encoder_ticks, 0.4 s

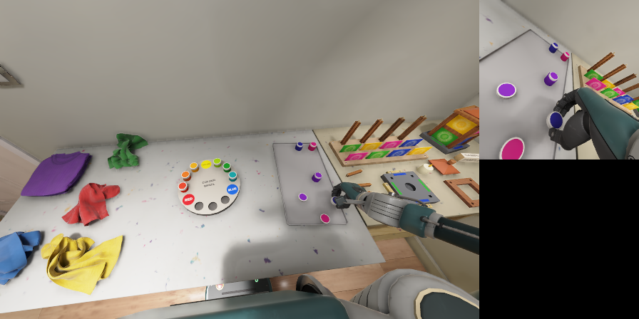R joints 75 103 -118 122 17 -33 79, 341 -426 49, 1 -1 -100, 96 -26 1, 29, tips 15 25 124, 24 69 126, 6 68 125, -10 40 61, -21 40 55. Torso joints 739. Base. Camera 126 -14 653, 61 -6 -79, -11 -99 0
2898,3216,705,3437,2246,1672,2951,29,15,25,124,24,69,126,6,68,125,-10,40,61,-21,40,55,739,0,0,2048

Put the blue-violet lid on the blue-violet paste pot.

2861,3182,895,3423,2494,1620,2743,14,17,39,121,23,60,124,6,63,123,-10,41,57,-21,42,51,739,0,0,2048
